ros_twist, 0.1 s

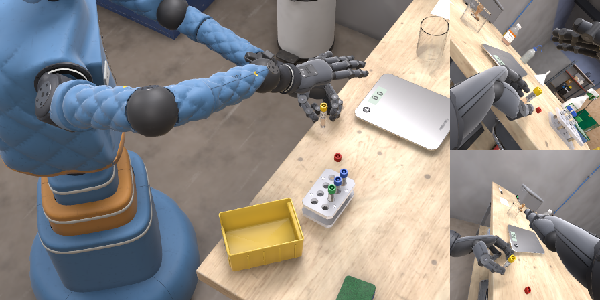R 636 -241 136, 27 14 -95, 92 24 30, 27, tips 58 103 74, 33 141 99, 6 153 101, -22 144 97. L 647 -232 38, 3 -100 -10, -100 -3 0, 27, tips 16 -25 123, 25 -68 124, 6 -68 124, -13 -40 66. Camera 314 -1375 1409, 5 62 -78, 98 -17 -7

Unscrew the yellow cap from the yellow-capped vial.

right_twist: {linear: {x: 0.000, y: 0.000, z: 0.000}, angular: {x: 0.00, y: 0.00, z: 0.00}}
right_gripper: {position: 0.027}
right_thumb: {thumb_x: 0.000, thumb_y: 0.000, thumb_z: 0.000}
right_index: {index_x: 0.000, index_y: 0.000, index_z: 0.000}
right_middle: {middle_x: 0.000, middle_y: 0.000, middle_z: 0.000}
right_ring: {ring_x: 0.000, ring_y: 0.000, ring_z: 0.000}
left_twist: {linear: {x: 0.000, y: 0.000, z: 0.000}, angular: {x: 0.00, y: 0.00, z: 0.00}}
left_gripper: {position: 0.027}
left_thumb: {thumb_x: 0.000, thumb_y: 0.000, thumb_z: 0.000}
left_index: {index_x: 0.000, index_y: 0.000, index_z: 0.000}
left_middle: {middle_x: 0.000, middle_y: 0.000, middle_z: 0.000}
left_ring: {ring_x: 0.000, ring_y: 0.000, ring_z: 0.000}
